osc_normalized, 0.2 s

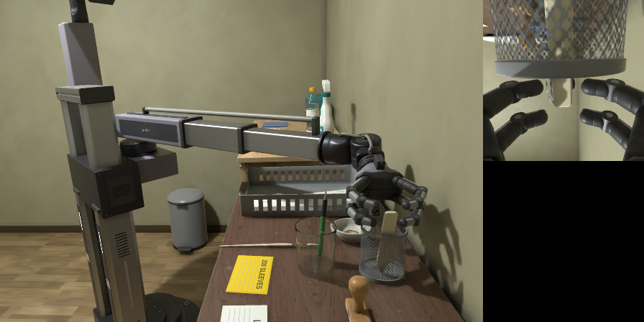R 54 -1072 134, -72 -66 -22, 68 -74 0, 36, tips 18 -27 130, 18 25 130, -18 25 130, -18 -26 130. Camera -482 -1352 402, 59 76 -27, 78 -63 -6

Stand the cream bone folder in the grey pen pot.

[0.014, 0.032, 0.171, -0.092, 0.155, 0.037, 0.39, 0.000, 0.000, 0.000, 0.000, 0.000, 0.000, 0.000, 0.000, 0.000, 0.000, 0.000, 0.000]
